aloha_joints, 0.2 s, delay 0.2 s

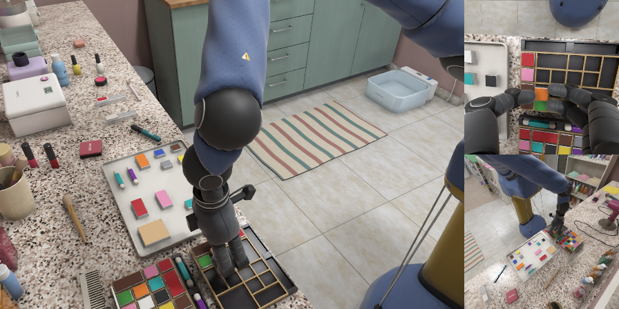R joints -46 139 28 112 -60 22 71, 671 -412 34, -12 -7 -99, 24 97 -10, 19, tips 0 -22 159, 15 19 160, -15 19 160. Torso joints 537. Base. Camera 966 -56 667, -53 -56 -64, -73 69 0
[-0.797, 2.418, 0.497, 1.962, -1.043, 0.391, 1.247, 0.12, 0.000, -0.022, 0.159, 0.015, 0.019, 0.160, -0.015, 0.019, 0.160, 0.537, 0.000, 0.000, 0.000]

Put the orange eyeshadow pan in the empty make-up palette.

[-0.801, 2.417, 0.497, 1.962, -1.040, 0.387, 1.248, 0.02, 0.000, -0.015, 0.155, 0.015, 0.014, 0.158, -0.015, 0.014, 0.158, 0.537, 0.000, 0.000, 0.000]
